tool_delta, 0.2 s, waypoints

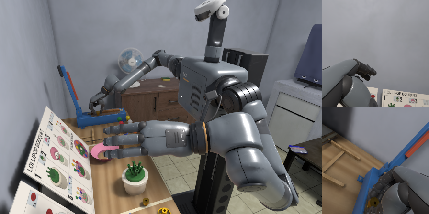R -375 545 1054, 1 100 0, -98 1 -20, 18, tips 14 28 124, 25 62 125, 6 63 124, -14 43 57. L -51 241 352, -65 52 55, 75 34 57, 96, tips 17 13 122, 29 -106 123, 6 -107 125, -18 -107 121. Base. Camera 1415, 2 42 91, 100 -5 0

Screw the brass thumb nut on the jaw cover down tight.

R500501501500500483503t500499500i500502500m500503500r500500500 L500499501 B500500500
